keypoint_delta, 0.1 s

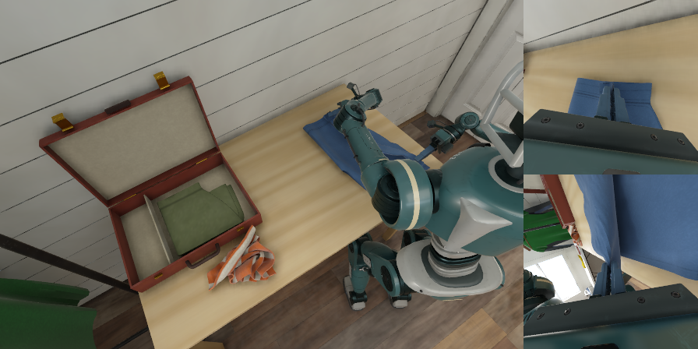R 533 912 624, -76 50 -41, 44 86 24, 4. L 244 946 926, -68 68 29, 72 55 41, 4. Base. Camera 1006, -8 84 54, 100 9 0

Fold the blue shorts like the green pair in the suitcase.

R513521506498494499501502501 L506510504489493495497496499 B500500500
